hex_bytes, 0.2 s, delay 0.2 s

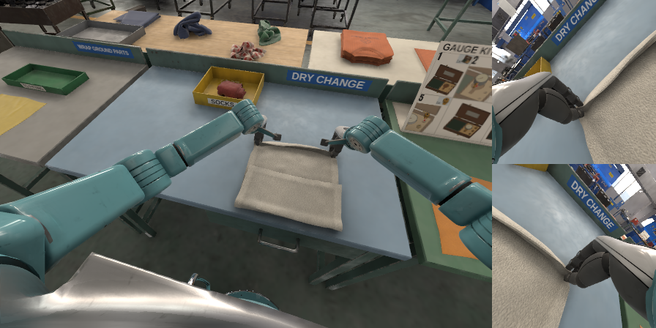R 300 526 452, 1 100 3, 26 -4 96, 2, tips 15 35 125, 21 53 126, 4 51 126. L 46 526 507, 1 100 4, -26 4 -97, 0, tips 15 -35 125, 22 -51 126, 4 -50 126. Base. Head 15 53. Camera 1395, 0 80 60, 100 0 0

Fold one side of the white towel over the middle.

80874B6C97D680D7FFFFF80380A7F28008008008008008008198AD6C7830814802FFF7FA7E77F47FB8107F37FF8117FE800800800800800
